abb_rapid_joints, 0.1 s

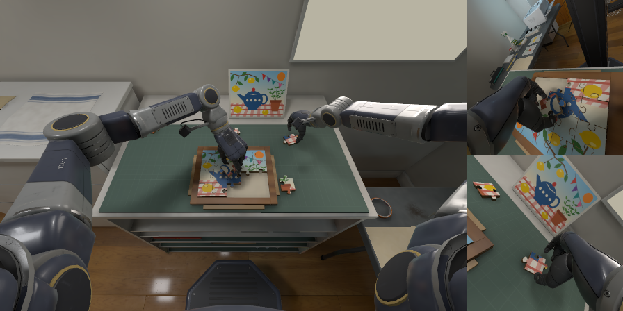R joints 43 95 -124 75 90 -22 22, 618 -243 48, 2 1 -100, 96 30 2, 32, tips 15 14 124, 15 80 126, 6 43 74, -10 40 66, -21 39 59. L joints 16 78 -93 62 120 -83 -94, 451 8 68, -2 -2 -100, 72 69 -3, 27, tips 15 -17 124, 15 -75 125, 6 -43 69, -10 -40 61, -22 -40 56. Torso joints 614. Base. Head 0 54. Camera 108 -1 605, 58 0 -81, 0 -100 0
T_ROB_R: MoveAbsJ [42.5,95.4,-124.1,75.3,89.8,-21.7,22.4], vmax, fine, tool0;
T_ROB_R: g_MoveTo 32.4;
T_ROB_R: Set_thumb [14.7,14.1,124.5];
T_ROB_R: Set_index [15.1,79.6,125.6];
T_ROB_R: Set_middle [6.5,43.3,74.1];
T_ROB_R: Set_ring [-9.8,40.2,65.5];
T_ROB_R: Set_little [-21.4,39.0,59.3];
T_ROB_L: MoveAbsJ [16.2,78.1,-93.1,62.4,119.6,-82.9,-94.2], vmax, fine, tool0;
T_ROB_L: g_MoveTo 26.9;
T_ROB_L: Set_thumb [15.1,-17.3,124.2];
T_ROB_L: Set_index [15.2,-75.0,125.2];
T_ROB_L: Set_middle [6.3,-43.4,69.1];
T_ROB_L: Set_ring [-10.1,-40.1,61.4];
T_ROB_L: Set_little [-21.7,-39.6,55.7];
Set_torso [613.9];
Set_base [0.0,0.0,0.0];
Set_head [-0.1,54.0];

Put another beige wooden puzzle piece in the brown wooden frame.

T_ROB_R: g_MoveTo 32.2;
T_ROB_R: Set_thumb [15.4,14.1,124.4];
T_ROB_R: Set_index [14.7,80.2,125.6];
T_ROB_R: Set_middle [6.5,44.0,74.1];
T_ROB_R: Set_ring [-9.9,40.2,65.6];
T_ROB_R: Set_little [-20.7,39.2,58.9];
T_ROB_L: MoveAbsJ [4.7,79.2,-93.7,53.4,120.2,-91.7,-107.5], vmax, fine, tool0;
T_ROB_L: g_MoveTo 12.4;
T_ROB_L: Set_thumb [15.8,-22.3,123.7];
T_ROB_L: Set_index [15.6,-70.0,124.6];
T_ROB_L: Set_middle [6.3,-43.4,69.8];
T_ROB_L: Set_ring [-10.1,-40.2,61.1];
T_ROB_L: Set_little [-21.5,-39.5,55.7];
Set_base [-0.2,0.1,0.0];
